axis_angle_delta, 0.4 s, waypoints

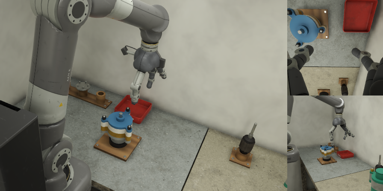R 505 -92 212, 0 0 -100, 100 -4 0, 97, tips 0 -67 176, 30 124 158, 0 53 178, -30 124 158. Camera -376 -415 853, 77 28 -58, 41 -90 11

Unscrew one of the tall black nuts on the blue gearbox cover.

position: -1.3 1.1 -1.2; rotation: 0.00 0.00 -1.00 43.2; gripper: 6.6; thumb: 0.0 1.5 0.0; index: 0.0 0.1 -0.1; middle: 0.0 -1.9 0.0; ring: 0.0 0.1 -0.1
